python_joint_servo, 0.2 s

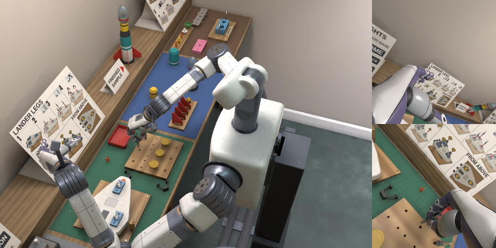R joints 70 56 -98 110 37 -47 59, 532 -205 941, 0 0 -100, 96 29 0, 3, tips 15 37 124, 24 53 126, 6 57 125, -10 41 57, -22 41 52. L joints 45 35 4 113 71 -86 86, 564 222 1358, 21 -94 -26, -93 -27 26, 96, tips 15 12 123, 21 -106 124, 4 -106 125, -13 -107 122, -28 -104 102. Torso joints 819. Camera -85 924 2364, 23 -65 -72, -94 -34 1
right.servo_j([1.219, 0.975, -1.712, 1.924, 0.640, -0.821, 1.035])
right.gripper.move(0.003)
right.move_thumb(0.015, 0.037, 0.124)
right.move_index(0.024, 0.053, 0.126)
right.move_middle(0.006, 0.057, 0.125)
right.move_ring(-0.010, 0.041, 0.057)
right.move_little(-0.022, 0.041, 0.052)
left.servo_j([0.784, 0.619, 0.076, 1.968, 1.233, -1.507, 1.500])
left.gripper.move(0.096)
left.move_thumb(0.015, 0.012, 0.123)
left.move_index(0.021, -0.106, 0.124)
left.move_middle(0.004, -0.106, 0.125)
left.move_ring(-0.013, -0.107, 0.122)
left.move_little(-0.028, -0.104, 0.102)
torso.move(0.819)

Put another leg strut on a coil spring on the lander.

right.servo_j([1.238, 0.869, -1.709, 1.981, 0.601, -0.958, 1.146])
right.gripper.move(0.000)
right.move_thumb(0.016, 0.047, 0.121)
right.move_index(0.023, 0.048, 0.124)
right.move_middle(0.006, 0.051, 0.123)
right.move_little(-0.022, 0.041, 0.051)
left.servo_j([0.783, 0.618, 0.076, 1.967, 1.232, -1.506, 1.498])
